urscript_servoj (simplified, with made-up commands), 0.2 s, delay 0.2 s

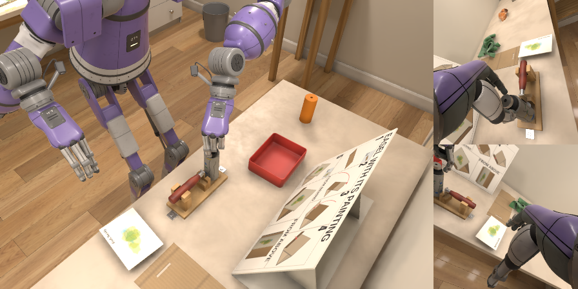R joints 0 44 48 144 62 -95 14, 317 -365 208, 0 0 -100, 100 0 0, 96, tips 15 -12 123, 21 106 124, 4 106 125, -13 107 122. L joints 115 21 -107 103 66 -42 36, 471 -86 143, 0 1 -100, -54 84 1, 21, tips 15 -22 125, 15 -73 125, 6 -44 74, -10 -40 66. Torso joints 453. Base. Camera 887 -520 803, -46 50 -74, 72 69 2
right: servoj([0.0001, 0.7744, 0.8462, 2.5068, 1.0850, -1.6656, 0.2497])
right: rq_move(0)
right: set_thumb([0.015, -0.012, 0.123])
right: set_index([0.021, 0.106, 0.124])
right: set_middle([0.004, 0.106, 0.125])
right: set_ring([-0.013, 0.107, 0.122])
left: servoj([2.0121, 0.3632, -1.8621, 1.7900, 1.1600, -0.7369, 0.6345])
left: rq_move(198)
left: set_thumb([0.015, -0.022, 0.125])
left: set_index([0.015, -0.073, 0.125])
left: set_middle([0.006, -0.044, 0.074])
left: set_ring([-0.010, -0.040, 0.066])
set_torso([0.453])
set_base([0.000, 0.000, 0.0000])

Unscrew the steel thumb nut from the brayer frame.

right: servoj([0.0002, 0.7747, 0.8471, 2.5066, 1.0855, -1.6661, 0.2494])
left: servoj([1.9520, 0.3458, -1.7810, 1.5620, 1.8065, -0.7497, -0.4397])
left: rq_move(231)
left: set_thumb([0.015, -0.031, 0.125])
left: set_index([0.015, -0.064, 0.125])
